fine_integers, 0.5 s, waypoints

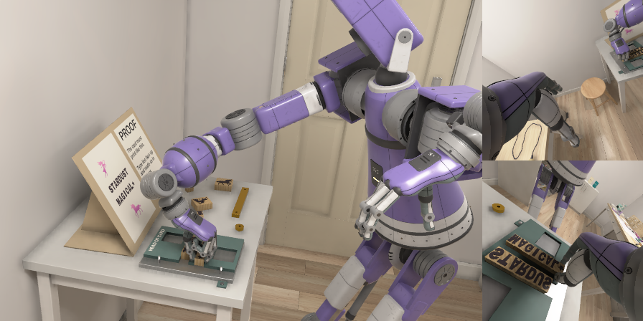R 476 -63 37, 0 0 -100, -88 47 0, 9, tips 15 31 124, 15 65 125, 7 44 63, -10 42 56. L 269 359 363, 0 0 -100, -98 17 0, 96, tips 15 12 123, 21 -106 124, 4 -106 125, -13 -107 122. Base. Camera 746 893 747, -32 -86 -40, -94 32 8
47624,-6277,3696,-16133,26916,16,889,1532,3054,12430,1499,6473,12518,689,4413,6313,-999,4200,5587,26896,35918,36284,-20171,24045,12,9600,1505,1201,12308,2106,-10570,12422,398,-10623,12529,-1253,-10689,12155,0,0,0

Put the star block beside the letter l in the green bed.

47549,-6285,3820,-16133,26917,11,1337,1524,2782,12452,1499,6719,12538,683,4415,6306,-997,4248,5592,26882,35887,36293,-20171,24046,13,9600,1501,1197,12309,2111,-10564,12424,397,-10618,12530,-1256,-10692,12154,2,-1,0
